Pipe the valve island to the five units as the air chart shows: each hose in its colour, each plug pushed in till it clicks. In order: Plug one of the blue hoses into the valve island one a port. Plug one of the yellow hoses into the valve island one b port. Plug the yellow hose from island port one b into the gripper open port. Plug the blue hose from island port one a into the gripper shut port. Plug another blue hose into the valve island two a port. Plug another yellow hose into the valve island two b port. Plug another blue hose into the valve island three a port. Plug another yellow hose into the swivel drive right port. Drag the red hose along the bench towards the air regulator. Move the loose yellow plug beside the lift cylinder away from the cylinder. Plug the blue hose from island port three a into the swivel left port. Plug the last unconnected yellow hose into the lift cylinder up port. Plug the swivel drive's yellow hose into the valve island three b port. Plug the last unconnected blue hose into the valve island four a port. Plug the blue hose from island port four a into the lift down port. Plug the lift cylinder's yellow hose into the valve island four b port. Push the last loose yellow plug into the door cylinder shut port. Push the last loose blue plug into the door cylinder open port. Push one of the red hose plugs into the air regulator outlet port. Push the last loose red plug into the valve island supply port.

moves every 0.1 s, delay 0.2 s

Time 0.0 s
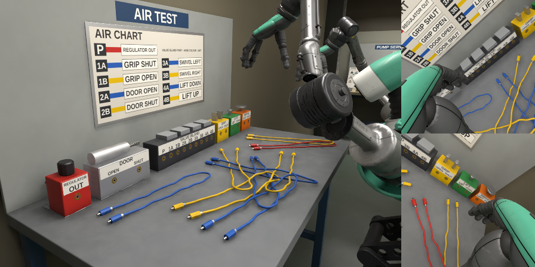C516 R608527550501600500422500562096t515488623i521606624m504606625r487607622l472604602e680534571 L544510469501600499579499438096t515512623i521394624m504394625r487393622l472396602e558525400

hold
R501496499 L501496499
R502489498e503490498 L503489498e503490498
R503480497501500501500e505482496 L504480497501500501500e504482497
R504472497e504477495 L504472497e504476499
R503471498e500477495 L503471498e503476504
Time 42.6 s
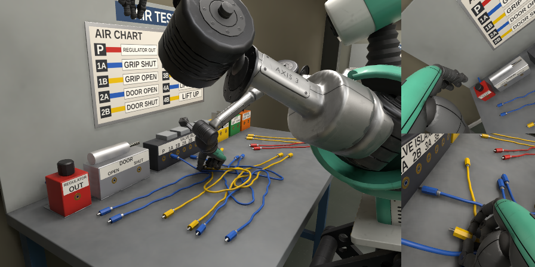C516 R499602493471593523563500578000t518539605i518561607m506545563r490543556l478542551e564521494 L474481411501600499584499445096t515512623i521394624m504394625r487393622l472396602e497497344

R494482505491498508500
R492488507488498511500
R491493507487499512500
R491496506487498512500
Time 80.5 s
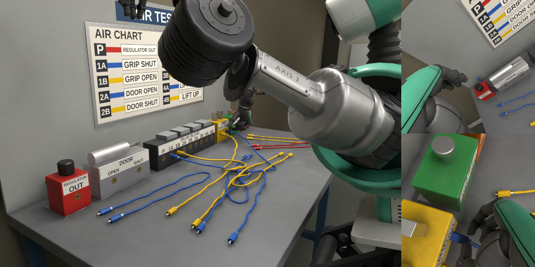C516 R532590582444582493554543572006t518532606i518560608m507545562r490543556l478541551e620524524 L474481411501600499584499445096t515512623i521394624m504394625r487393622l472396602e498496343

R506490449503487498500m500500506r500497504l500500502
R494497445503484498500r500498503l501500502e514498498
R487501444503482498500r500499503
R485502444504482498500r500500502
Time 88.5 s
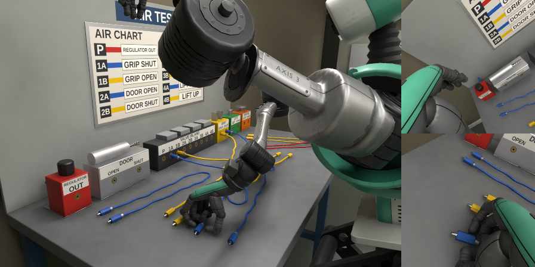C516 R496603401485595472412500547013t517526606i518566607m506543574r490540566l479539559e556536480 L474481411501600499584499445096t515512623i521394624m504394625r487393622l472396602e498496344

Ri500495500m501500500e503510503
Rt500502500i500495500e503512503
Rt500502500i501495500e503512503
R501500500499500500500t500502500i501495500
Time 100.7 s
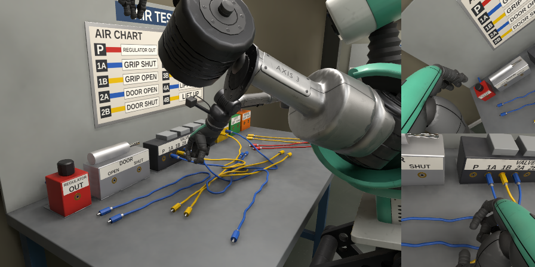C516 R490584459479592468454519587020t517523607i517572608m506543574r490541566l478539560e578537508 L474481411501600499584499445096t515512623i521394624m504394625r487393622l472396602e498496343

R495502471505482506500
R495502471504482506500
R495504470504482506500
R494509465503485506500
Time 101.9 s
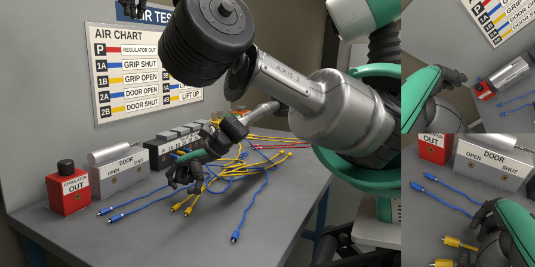C516 R484592428479593470418500557020t517523607i517572608m506543574r490541566l478539560e567541496 L474481411501600499584499445096t515512623i521394624m504394625r487393622l472396602e498496343

R488501500499500500500t499491502i499508502
R484502500t498487510i498513510
R484504500t499486515i499513517
R487507500500501501500t501488514i499511513
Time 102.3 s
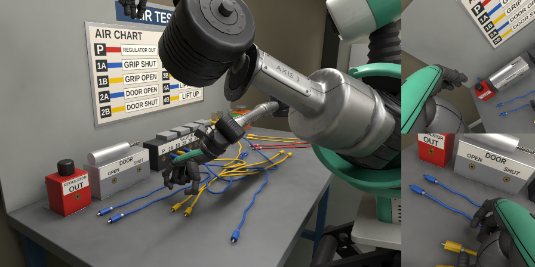C516 R481593429479593470418500557028t516517608i516577610m506543574r490541566l478539560e566541495 L474481411501600499584499445096t515512623i521394624m504394625r487393622l472396602e498496343

R491511499t501494507
R495513500t501498503
R499512500t500499501
R504507497
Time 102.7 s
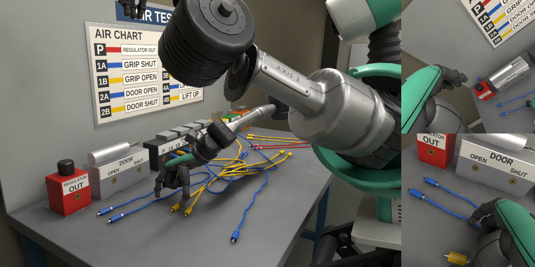C516 R476595429479593470418500558049t516503623i515591625m506543574r490541566l478539560e564542492 L474481411501600499584499445096t515512623i521394624m504394625r487393622l472396602e498496343

R508502495t498499500
R512500493
R514500492
R515500492
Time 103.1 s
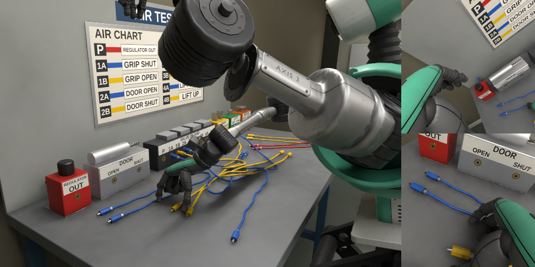C516 R478599427478593470418500558049t516503625i515591625m506543574r490541566l478539560e564544491 L474481411501600499584499445096t515512623i521394624m504394625r487393622l472396602e498496343

R513500494
R508500496
hold
hold
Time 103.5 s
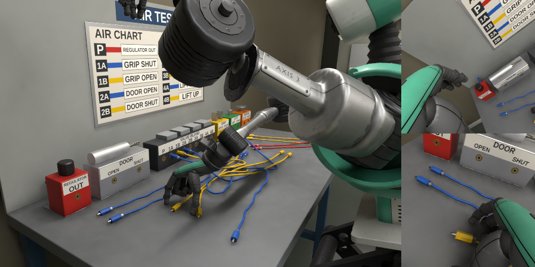C516 R483599424478593470418500558049t515503625i515591625m506543574r490541566l478539560e565544492 L474481411501600499584499445096t515512623i521394624m504394625r487393622l472396602e498496343

Rt500499500
Rt500501499i500497497
R499500501t500505494i500491488
R497500501t501511486i501488483
R496500502499499500500t501511484i502490487
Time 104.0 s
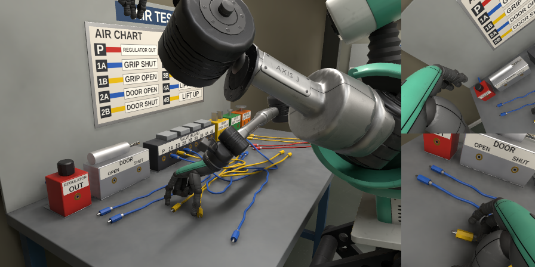C516 R483599424478593470418500558049t515503624i515590624m506543574r490541566l478539560e565544492 L474481411501600499584499445096t515512623i521394624m504394625r487393622l472396602e498496343

R496500502t501509488i502490494
R496500503t501511494i501490499
R496501501t501510498i500495500
R498504501t500504499i500495500
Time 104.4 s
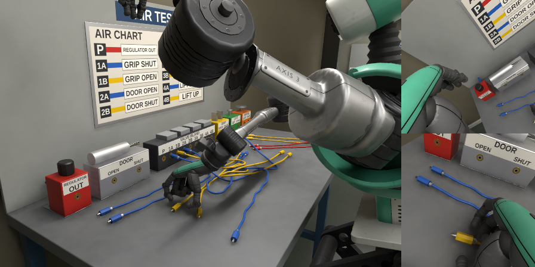C516 R482599425479593469418500557028t516516609i517575608m506543574r490541566l478539560e565544493 L474481411501600499584499445096t515512623i521394624m504394625r487393622l472396602e498496343

R500508500
R500509500t500499500
R500508500t500502500
Rt500503500
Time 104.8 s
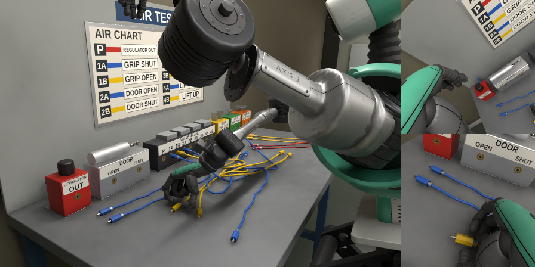C516 R481601425479593469418500557017t517524606i517567608m506543574r490541566l478539560e565545492 L474481411501600499584499445096t515512623i521394624m504394625r487393622l472396602e498496343

R500502500t500501499i500498499
R500500500t501504498i501494497m500500498r500500498l501500498
Rt500501500i500499499m500500501r500499500l501500500
Rt501505499i501496498m500500499r500500498l500500499
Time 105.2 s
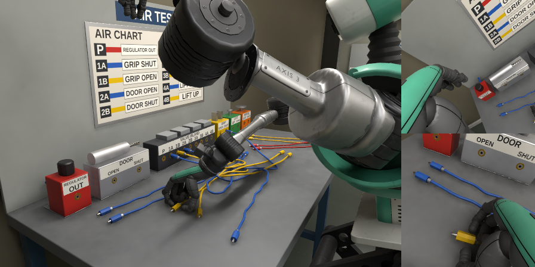C516 R481603425479593469418500557015t517525606i517567608m506543574r490541566l478539560e565546492 L474481411501600499584499445096t515512623i521394624m504394625r487393622l472396602e498496343

Rt500503501i500497501m500500501r500500501l500500501
Rt500504501i500497502
R500500500499500501500t500503501i500497502
Rt500503500i500496500
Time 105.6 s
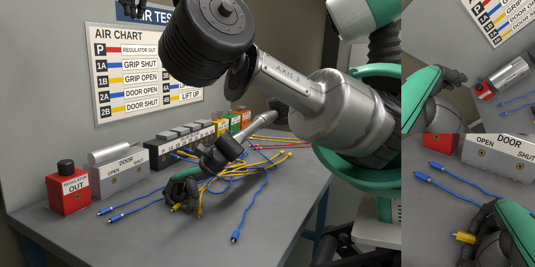C516 R481603425479593469418500557009t517529605i518563606m506543573r490540565l479539559e565546492 L474481411501600499584499445096t515512623i521394624m504394625r487393622l472396602e498496343

R501500500t500503500i500495500
Rt500501499i500497499
R500500500499500500500t501510495i502490494m500501499r500500498l500500498
R500499500t503519489i504482487m500500497r500500497
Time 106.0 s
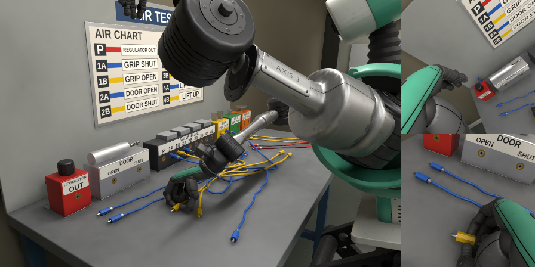C516 R481603425478592468418500557004t517532606i518559608m506543574r490541566l479539560e565546492 L474481411501600499584499445096t515512623i521394624m504394625r487393622l472396602e498496343

R500495500t503523486i505479484m500500497l501500497
R501490500i504480486m500500497r500500497
R500484500t503523486i505478485m500500497r500500497l501501497
R500479500m500500497r500500497
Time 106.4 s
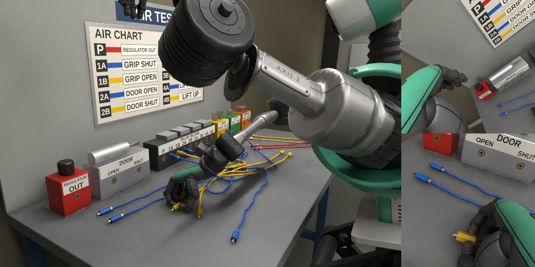C516 R481603425478592467418501557001t518534605i519557607m506543571r490540564l479539557e566546492 L474481411501600499584499445096t515512623i521394624m504394625r487393622l472396602e498496343

R500480499m500500497r500500497l500500498
R501484500m500500497r500500497l500500498
R500491500
R500496499i505478484m500500497r500501497l500501498
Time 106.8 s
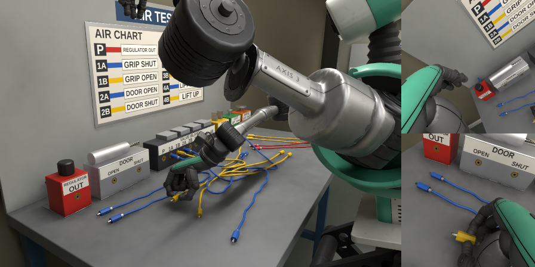C516 R481595425478592467418501557000t518535606i518557608m506543567r490540560l479540554e565543493 L474481411501600499584499445096t515512623i521394624m504394625r487393622l472396602e498496343

hold
hold
R502496508499504499500m500501499r499501499l500501499
R505493517498509498500
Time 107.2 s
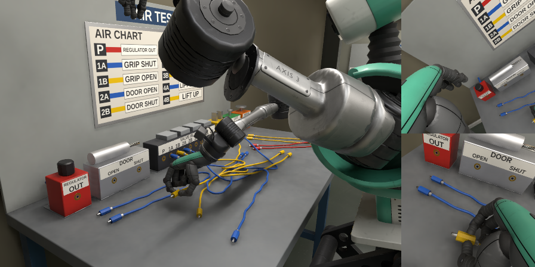C516 R481593425478592467418501557000t518535606i518557608m506543564r490541558l479540552e565542494 L474481411501600499584499445096t515512623i521394624m504394625r487393622l472396602e498496343

R507489526497514496500e508500511
R508488532496517494500m500501500r500501499
R509490535495518494500
R509492535495518495500
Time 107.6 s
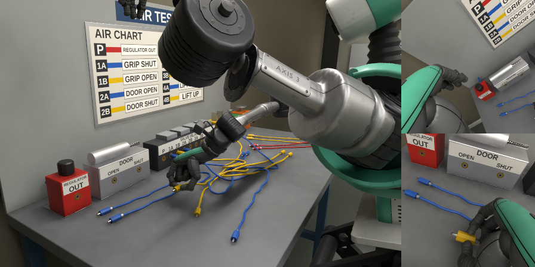C516 R482590431477591467425504566001t518535606i519557608m506544563r490542556l478541551e567541496 L474481411501600499584499445096t515512623i521394624m504394625r487393622l472396602e498496343

R509496535494519495500
R510498535494519495500
R510499535494518495500
R510500535493518496500
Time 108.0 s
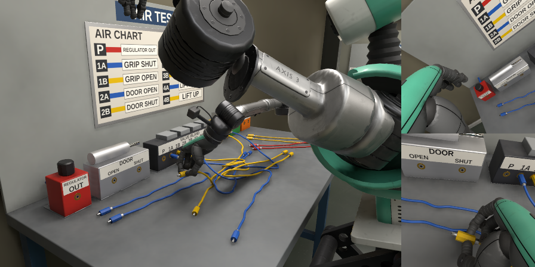C516 R486587445475591466445515582001t518535606i519557608m506545563r490543556l478541551e572541502 L474481411501600499584499445096t515512623i521394624m504394625r487393622l472396602e498496344

R509500535493519497500
R509500535493519497500
R509499534493518498500
R510499535493518498500
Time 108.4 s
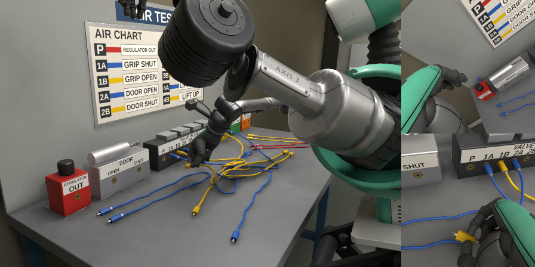C516 R490587460470589465470526592001t518535606i519557608m506545563r490543556l478541551e578542507 L474481411501600499584499445096t515512623i521394624m504394625r487393622l472396602e497496344

R510499534493518499500
R510499534493519499500
R510499534492519500500
R510500534492518500500
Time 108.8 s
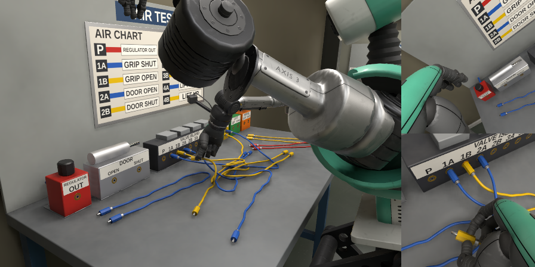C516 R494587474463586465496536593001t518535606i519557608m506545563r490543556l478541551e584543511 L474481411501600499584499445096t515512623i521394624m504394625r487393622l472396602e498496344

R510500535493518501500
R510499534493519502500
R510499534493519502500
R510500534493518502500
